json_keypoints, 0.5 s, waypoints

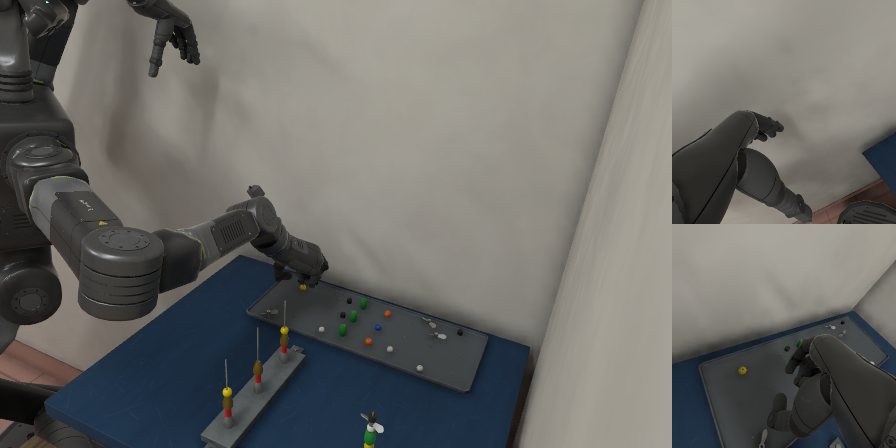R 444 -355 77, 9 29 -95, 95 -32 -1, 16, tips 17 25 107, 17 69 108, 7 44 74, -9 40 66, -21 39 59. L 299 -96 469, 1 10 -99, -85 -52 -6, 96, tips 15 12 123, 21 -106 124, 4 -106 125, -13 -107 122, -28 -104 102. Base. Camera -30 -1172 693, 50 74 -45, 84 -54 6
{"right": {"points": [433.4, -389.2, 191.1, 426.8, -348.7, 76.9, 461.0, -360.4, 76.5], "thumb": [17.4, 25.0, 106.6], "index": [17.1, 68.6, 107.8], "middle": [6.6, 43.7, 74.0], "ring": [-9.5, 39.8, 65.6], "little": [-21.5, 39.0, 59.3]}, "left": {"points": [297.5, -108.3, 588.0, 249.2, -126.1, 465.0, 347.9, -65.6, 472.2], "thumb": [15.0, 12.0, 123.1], "index": [21.1, -105.7, 124.2], "middle": [4.0, -106.2, 125.3], "ring": [-12.5, -106.9, 121.5], "little": [-28.1, -104.4, 102.2]}, "base": [0.0, 0.0, 0.000]}

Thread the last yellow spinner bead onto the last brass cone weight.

{"right": {"points": [475.7, -331.7, 134.2, 468.8, -291.3, 19.9, 503.7, -302.2, 19.8], "thumb": [17.3, 26.1, 106.6], "index": [17.1, 67.6, 107.8], "middle": [6.6, 43.7, 74.1], "ring": [-9.5, 39.9, 65.8], "little": [-21.2, 38.9, 58.9]}, "left": {"points": [298.3, -108.2, 587.8, 249.8, -126.1, 465.0, 348.5, -65.6, 471.9]}, "base": [0.1, 0.0, 0.000]}
